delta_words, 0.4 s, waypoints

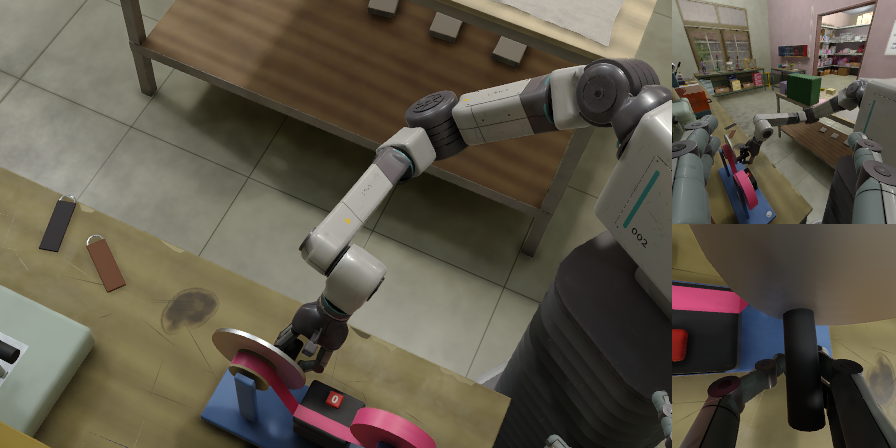R -21 1462 562, -45 83 -34, -86 -30 41, 0, tips 0 -3 144, 12 10 147, -12 7 146. L 351 993 315, -42 17 89, 91 7 41, 126, tips 0 75 145, 12 -74 147, -12 -74 147. Camera 2498, 3 86 50, 100 -4 0

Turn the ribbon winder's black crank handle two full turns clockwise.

R right 15 up 96 near 15 tipleft 1 open 1t500523486i500478489m500481490 L right 2 near 2 tipaway 0
